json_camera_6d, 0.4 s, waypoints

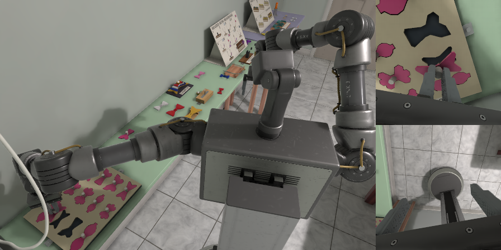R 306 -139 1124, 0 75 66, 98 14 -16, 110. L -548 347 1042, 1 75 66, -93 25 -27, 13. Base. Camera 1953, 0 -75 -66
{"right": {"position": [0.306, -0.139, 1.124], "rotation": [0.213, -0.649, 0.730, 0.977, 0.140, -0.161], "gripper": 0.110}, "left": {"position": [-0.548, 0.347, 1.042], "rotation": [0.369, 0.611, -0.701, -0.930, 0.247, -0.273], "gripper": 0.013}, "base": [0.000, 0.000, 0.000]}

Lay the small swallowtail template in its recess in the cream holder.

{"right": {"position": [0.306, -0.139, 1.123], "rotation": [0.213, -0.649, 0.730, 0.977, 0.140, -0.161], "gripper": 0.110}, "left": {"position": [-0.554, 0.363, 1.061], "rotation": [0.369, 0.611, -0.700, -0.929, 0.245, -0.276], "gripper": 0.000}, "base": [0.000, 0.000, 0.000]}
